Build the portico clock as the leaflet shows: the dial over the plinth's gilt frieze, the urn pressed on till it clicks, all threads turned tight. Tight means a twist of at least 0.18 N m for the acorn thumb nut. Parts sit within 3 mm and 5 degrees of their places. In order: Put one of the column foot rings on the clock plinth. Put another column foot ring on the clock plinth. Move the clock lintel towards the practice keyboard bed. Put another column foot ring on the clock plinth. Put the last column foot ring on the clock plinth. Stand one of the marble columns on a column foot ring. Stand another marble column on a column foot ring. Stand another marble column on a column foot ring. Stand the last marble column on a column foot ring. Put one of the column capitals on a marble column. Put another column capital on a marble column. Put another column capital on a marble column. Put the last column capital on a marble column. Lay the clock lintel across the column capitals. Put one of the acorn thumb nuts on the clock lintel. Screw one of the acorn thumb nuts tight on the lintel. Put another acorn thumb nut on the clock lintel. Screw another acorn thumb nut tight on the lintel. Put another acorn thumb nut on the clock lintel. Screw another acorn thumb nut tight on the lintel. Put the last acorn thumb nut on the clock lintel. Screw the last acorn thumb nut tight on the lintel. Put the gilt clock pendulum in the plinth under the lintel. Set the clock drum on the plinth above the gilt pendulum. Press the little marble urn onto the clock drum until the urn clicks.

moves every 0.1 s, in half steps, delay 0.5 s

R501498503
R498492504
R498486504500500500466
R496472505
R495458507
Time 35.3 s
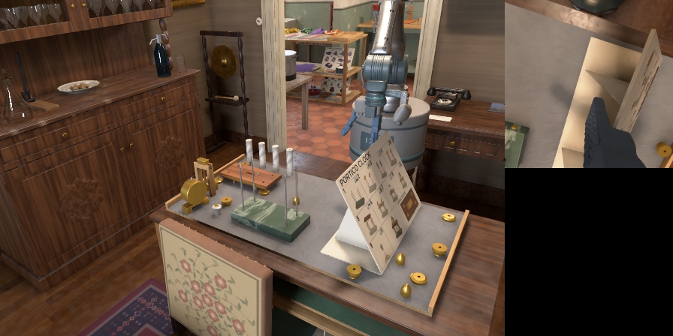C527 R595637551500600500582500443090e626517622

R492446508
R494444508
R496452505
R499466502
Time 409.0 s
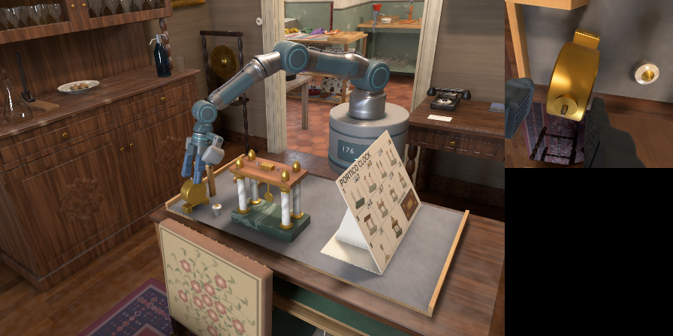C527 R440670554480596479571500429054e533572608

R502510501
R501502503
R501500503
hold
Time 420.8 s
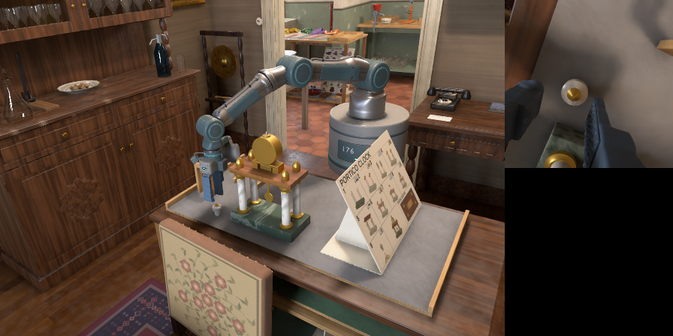C527 R460678550500600500547500588045e536581598

hold
R504502500
R504508500
R504518500
R504524502
R504532502
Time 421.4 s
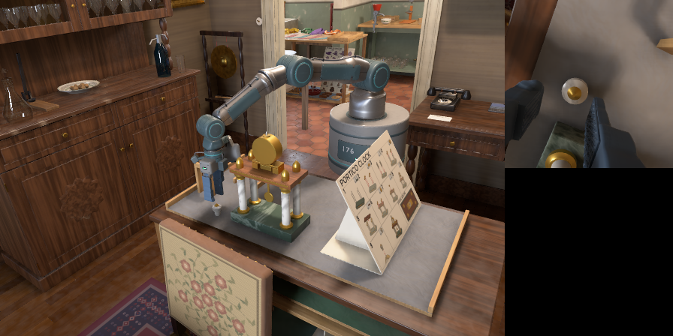C527 R461678549500600500547500588045e536581598

R503534499
R503534499
R504530502
R504524502
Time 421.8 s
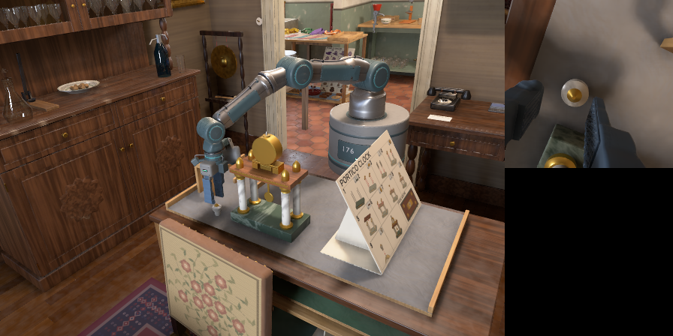C527 R461682549501600500547500588045e536583598

R504518502
R504512500
R503506499
hold
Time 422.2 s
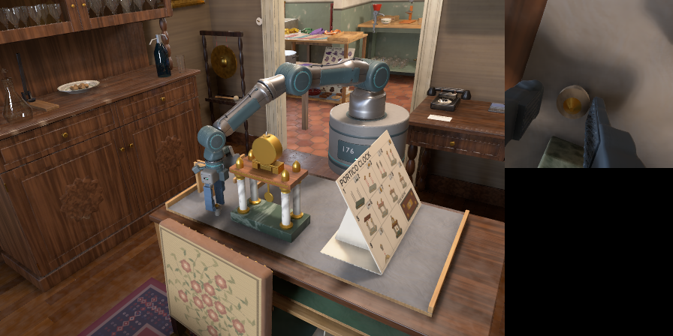C527 R460689549501600500547500588045e535589597

R503500499
hold
R504496500502500501460
R504496502502500501460
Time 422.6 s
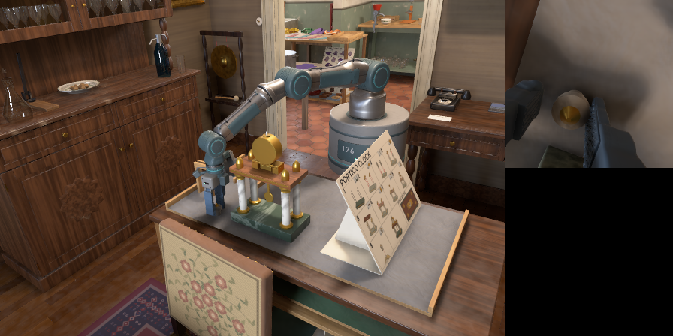C527 R460692549501600500547500588045e535592597

R504496502500500500460
R505496504500500500490
R505496504500500500490
R504496502500500500490
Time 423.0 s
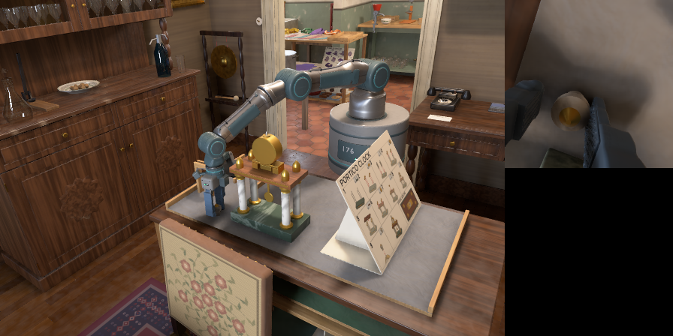C527 R460693548500600500547500588044e535593597

hold
hold
hold
hold
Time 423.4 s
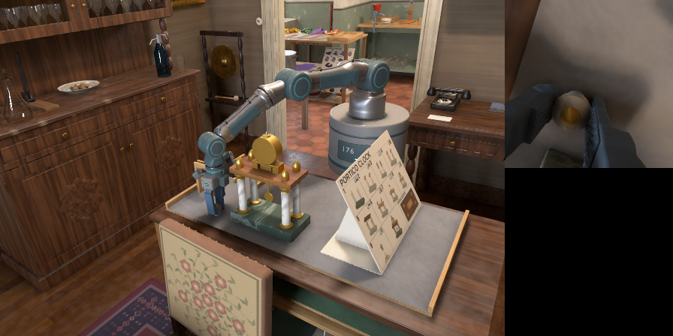C527 R460693549501600500547499588032e535593597

R504492502
R506484502
R506466500
R506446500
R509420499
R513400501499502497500
